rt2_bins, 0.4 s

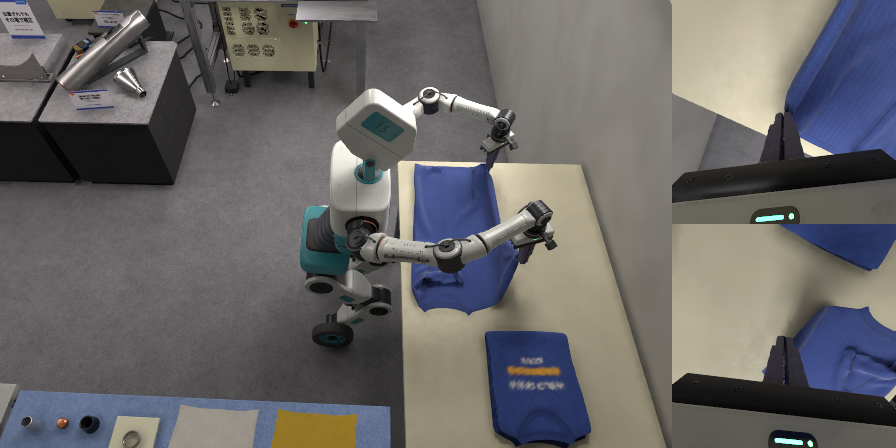R 604 -244 959, 9 -4 -99, -96 -27 -8, 3. L 579 258 869, 0 0 -100, -82 -57 0, 3. Base. Camera 23 -1128 2446, -4 56 -83, 100 3 -2

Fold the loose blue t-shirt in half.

0 98 130 148 136 142 97 245 118 129 134 128 128 78 245 128 128 128
